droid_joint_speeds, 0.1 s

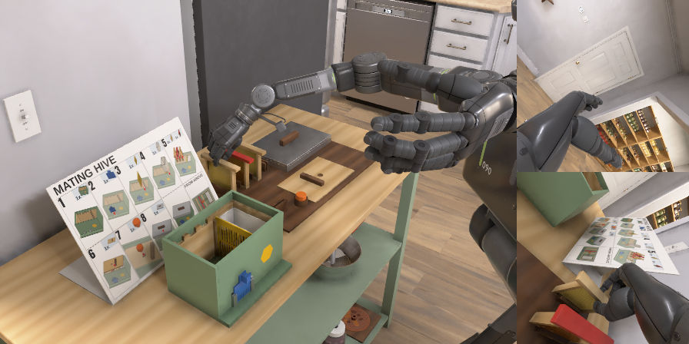R joints 77 61 -87 61 113 -36 -64, 609 -475 115, 32 -21 -92, 72 69 9, 8, tips 15 31 125, 16 63 126, 6 44 74, -10 40 66, -21 39 59. L joints 6 124 27 119 -131 57 5, 467 349 669, 93 -32 15, -34 -93 16, 96, tips 15 12 123, 21 -106 124, 4 -106 125, -13 -107 122, -28 -104 102. Torso joints 372. Camera 655 825 889, -10 -84 -53, -99 12 0

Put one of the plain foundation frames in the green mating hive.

[0.00, 0.00, 0.00, 0.00, 0.00, 0.00, 0.00, 1.00, 0.000, 0.060, -0.020, 0.009, -0.064, -0.020, 0.000, 0.000, -0.010, 0.000, 0.000, 0.000, 0.000, -0.010, -0.010, 0.00, 0.00, 0.00, 0.00, 0.00, 0.00, 0.00, 0.00, 0.000, 0.000, 0.000, 0.000, 0.000, 0.000, 0.000, 0.000, 0.000, 0.000, 0.000, 0.000, 0.000, 0.000, 0.000, 0.000]
